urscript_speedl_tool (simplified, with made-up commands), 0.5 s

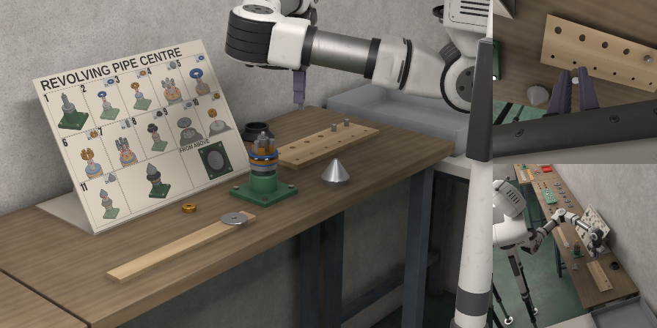R 107 523 1716, 0 100 1, 24 0 97, 11. Base. Camera 1524, -1 37 93, 100 2 0

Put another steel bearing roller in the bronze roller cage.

speedl(in_tool([0.058, -0.233, -0.051, 0.00, 0.00, 0.00]), a=5)
rq_move(239)
set_base([0.000, 0.000, 0.000])
